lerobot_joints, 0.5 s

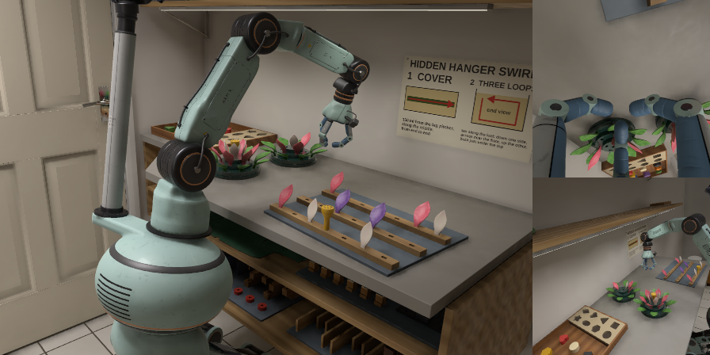R joints 22 18 84 18 76 -148, 463 -122 124, -4 26 -97, -50 83 24, 23, tips 0 -20 132, 17 10 132, -17 9 133. Torso joints 167. Base. Camera -830 -818 499, 77 55 -32, 59 -81 2
{"j1.pos": 22.0, "j2.pos": 18.1, "j3.pos": 84.3, "j4.pos": 17.5, "j5.pos": 76.1, "j6.pos": -147.9, "grip.pos": 16, "thumb_x.pos": 0.0, "thumb_y.pos": -20.1, "thumb_z.pos": 132.1, "index_x.pos": 17.1, "index_y.pos": 9.7, "index_z.pos": 132.3, "middle_x.pos": -16.8, "middle_y.pos": 9.5, "middle_z.pos": 132.9, "t1.pos": 167.4, "forward.pos": 0.0, "left.pos": 0.0, "turn_left.pos": 0.0}

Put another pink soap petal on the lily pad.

{"j1.pos": 33.1, "j2.pos": 32.9, "j3.pos": 67.2, "j4.pos": 14.9, "j5.pos": 101.2, "j6.pos": -133.9, "grip.pos": 17, "thumb_x.pos": 0.0, "thumb_y.pos": -20.2, "thumb_z.pos": 132.2, "index_x.pos": 16.9, "index_y.pos": 10.6, "index_z.pos": 132.3, "middle_x.pos": -17.1, "middle_y.pos": 9.6, "middle_z.pos": 133.2, "t1.pos": 167.4, "forward.pos": 0.0, "left.pos": 0.2, "turn_left.pos": 0.0}
